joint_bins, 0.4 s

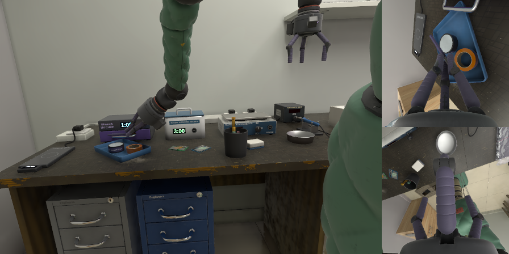R joints -7 32 6 88 -24 59 20, 576 -154 296, 0 0 -100, 0 -100 0, 102. L joints 15 54 35 46 78 -50 88, 712 459 80, 35 70 -62, 58 -68 -44, 9. Torso joints 266. Camera -85 401 272, 95 -21 -23, -22 -97 -5

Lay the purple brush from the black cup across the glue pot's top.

128 128 128 128 128 128 128 255 131 146 122 112 124 127 134 0 128
